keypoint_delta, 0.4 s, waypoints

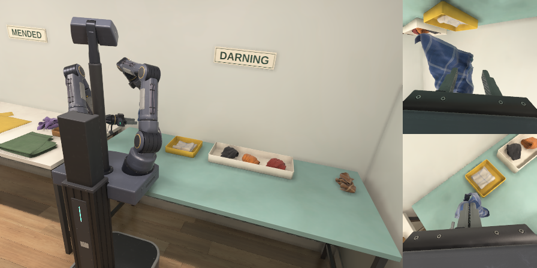R -337 436 1616, 44 82 36, 63 0 -78, 2. L -413 644 1632, 86 19 48, -49 1 87, 50. Base. Camera 861, 3 40 92, 100 -8 0

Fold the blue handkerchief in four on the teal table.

R501501500495499505501499498 L523507514500501500500501500 B500500500
